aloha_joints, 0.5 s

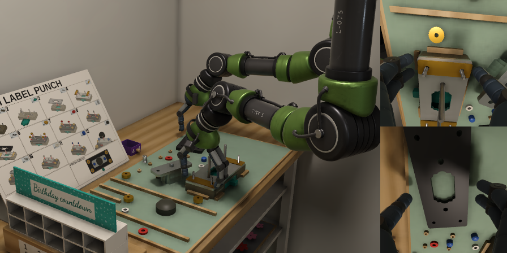R joints 2 12 72 14 -46 158, 601 -222 51, 0 0 -100, -97 -23 0, 93, tips 0 -56 146, 12 55 147, -12 55 147. L joints -29 -12 100 -22 -54 -145, 414 74 61, -1 0 -100, 100 -2 -1, 85, tips 0 52 146, 12 -51 146, -12 -50 147. Torso joints 786. Base. Camera -110 1019 630, 48 -80 -37, -85 -52 2
[-0.504, -0.205, 1.745, -0.376, -0.947, -2.527, 0.68, 0.000, 0.052, 0.146, 0.012, -0.051, 0.146, -0.012, -0.050, 0.147, 0.040, 0.206, 1.258, 0.249, -0.797, 2.751, 0.74, 0.000, -0.056, 0.146, 0.012, 0.055, 0.147, -0.012, 0.055, 0.147, 0.786, 0.000, 0.000, 0.000]

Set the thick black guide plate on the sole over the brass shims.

[-0.481, -0.215, 1.856, -0.339, -1.034, -2.595, 0.43, 0.000, 0.036, 0.145, 0.012, -0.034, 0.146, -0.012, -0.033, 0.146, 0.040, 0.226, 1.154, 0.273, -0.714, 2.719, 0.67, 0.000, -0.052, 0.146, 0.012, 0.050, 0.147, -0.012, 0.051, 0.147, 0.786, 0.000, 0.000, 0.000]
